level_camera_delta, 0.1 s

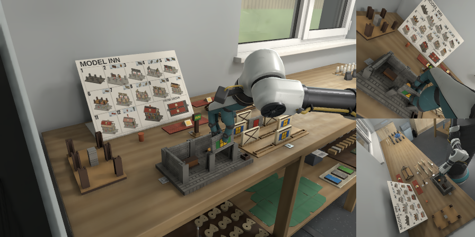R 114 301 569, 7 100 6, -58 -1 82, 4, tips 15 36 124, 24 55 126, 6 55 125, -10 42 57, -22 42 52. Base. Camera 400, -1 40 92, 100 2 0

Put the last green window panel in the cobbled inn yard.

R501503501495500507496t500508498i499496499m500495498r500501499l500500500
